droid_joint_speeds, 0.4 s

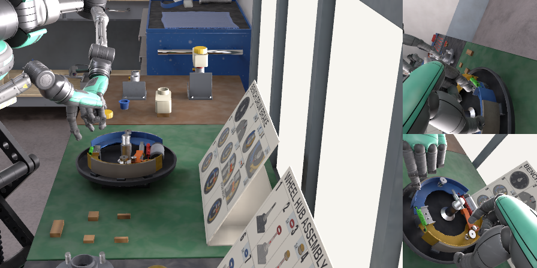R joints 56 43 -52 116 74 -63 -8, 445 -14 182, 6 14 -99, 38 91 15, 34, tips 15 13 125, 15 81 126, 6 43 74, -10 40 66, -22 39 60. L joints 99 85 -115 138 91 -25 -49, 360 134 127, 38 -14 -92, -5 98 -18, 28, tips 15 -17 125, 15 -77 125, 6 -44 74, -10 -40 66, -21 -39 60. Torso joints 273. Base. Camera 1338 -1214 800, -40 83 -39, 90 44 2

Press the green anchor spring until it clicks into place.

[0.00, 0.00, 0.00, 0.00, 0.00, 0.00, 0.00, 0.64, 0.000, 0.000, 0.000, 0.000, 0.000, 0.000, 0.000, 0.000, 0.000, 0.000, 0.000, 0.000, 0.000, 0.000, 0.000, -0.05, -0.07, 0.19, 0.09, -1.41, -0.34, 2.33, 0.71, 0.000, 0.000, 0.000, 0.000, 0.000, 0.000, 0.000, 0.000, 0.000, 0.000, 0.000, 0.000, 0.000, 0.000, 0.000, 0.000, 0.000, 0.000, 0.000]
